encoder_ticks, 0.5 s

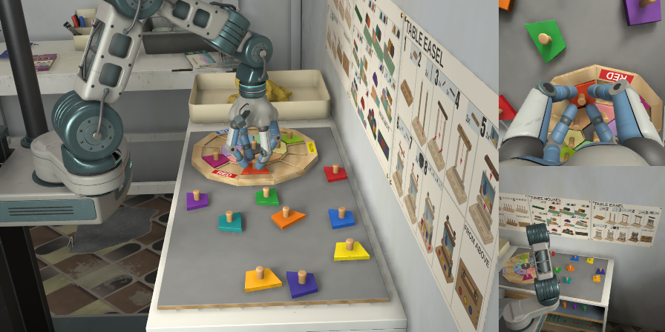R joints 52 -82 19 110 -1 51 -87, 475 58 56, -1 1 -100, -47 88 1, 28, tips 0 -24 158, 26 0 157, 0 23 157, -25 0 158. Torso joints 522. Base. Camera 490 -1137 655, -2 89 -46, 100 1 -3
2641,1111,2266,3297,2034,2629,1057,28,0,-24,158,26,0,157,0,23,157,-25,0,158,522,0,0,2048

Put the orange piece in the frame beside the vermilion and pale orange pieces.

2688,1216,2237,3260,2042,2694,1083,28,0,-23,157,23,0,157,0,23,157,-24,0,157,522,0,0,2048
